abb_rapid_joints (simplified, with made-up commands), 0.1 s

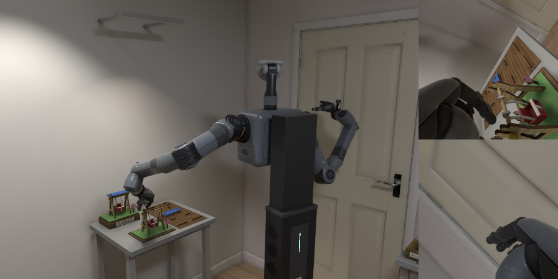R joints -17 12 91 128 -82 65 -139, 243 -532 601, 94 35 3, 34 -92 20, 96, tips 17 -13 122, 29 106 123, 6 107 125, -18 107 121. L joints -43 68 20 100 128 -45 -117, 364 522 150, 49 10 -87, -39 91 -11, 14, tips 16 -25 124, 25 -68 125, 6 -44 75, -13 -40 66. Torso joints 756. Base. Camera -1169 1048 776, 85 -50 -18, -51 -86 0
T_ROB_R: MoveAbsJ [-16.8,11.9,90.7,127.5,-81.8,64.7,-139.3], v10, fine, tool0;
T_ROB_R: g_MoveTo 96.0;
T_ROB_R: Set_thumb [16.8,-12.7,121.9];
T_ROB_R: Set_index [29.1,105.9,123.5];
T_ROB_R: Set_middle [5.6,107.0,124.6];
T_ROB_R: Set_ring [-18.0,106.8,121.1];
T_ROB_L: MoveAbsJ [-43.4,68.4,19.6,100.4,127.6,-45.0,-116.9], v10, fine, tool0;
T_ROB_L: g_MoveTo 14.3;
T_ROB_L: Set_thumb [16.4,-25.4,123.7];
T_ROB_L: Set_index [25.5,-68.4,124.7];
T_ROB_L: Set_middle [5.6,-44.0,74.9];
T_ROB_L: Set_ring [-13.1,-40.4,66.3];
Set_torso [755.9];
Set_base [0.0,0.0,0.0];

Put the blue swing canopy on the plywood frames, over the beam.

T_ROB_L: MoveAbsJ [-47.3,69.5,24.1,104.2,127.6,-44.7,-113.9], v200, fine, tool0;
T_ROB_L: g_MoveTo 13.7;
T_ROB_L: Set_thumb [16.6,-25.7,123.6];
T_ROB_L: Set_index [25.5,-67.4,124.7];
T_ROB_L: Set_middle [5.6,-44.0,75.0];
T_ROB_L: Set_ring [-13.2,-40.4,65.8];
